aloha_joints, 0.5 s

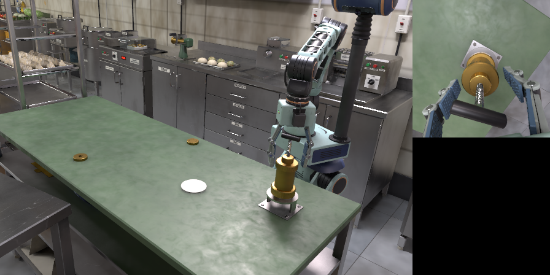R joints -68 29 -33 81 16 75 149, 403 380 168, 0 -1 -100, -91 42 0, 86. Torso joints 295. Base. Camera 1075 1136 644, -42 -82 -39, -90 44 4
[-1.190, 0.514, -0.577, 1.409, 0.273, 1.307, 2.609, 0.62, 0.295, 0.000, 0.000, 0.000]

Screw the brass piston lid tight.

[-1.166, 0.488, -0.548, 1.350, 0.243, 1.377, 2.471, 0.65, 0.295, 0.000, 0.000, 0.000]
